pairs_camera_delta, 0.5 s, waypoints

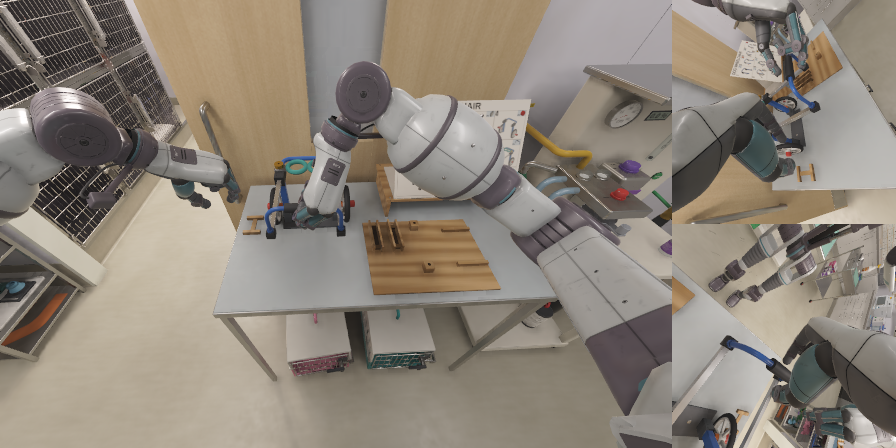R -69 -37 539, -50 24 83, -14 93 -35, 27, tips 21 25 153, 22 91 155, 9 54 92. L -269 -56 565, -13 41 91, -93 28 -25, 18, tips 21 -31 153, 23 -85 155, 8 -54 93. Head -3 47. Camera 1537, 0 -68 -73

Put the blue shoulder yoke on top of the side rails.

R: position x=+15 y=-8 z=-25 grip=+1 thumb thumb_x=+0 thumb_y=+0 thumb_z=+0 index index_x=-1 index_y=+0 index_z=+0 middle middle_x=+0 middle_y=+0 middle_z=+1 | L: position x=+0 y=+0 z=+0 thumb thumb_x=+0 thumb_y=+0 thumb_z=+0 index index_x=+0 index_y=+0 index_z=+0 middle middle_x=+0 middle_y=+0 middle_z=+0
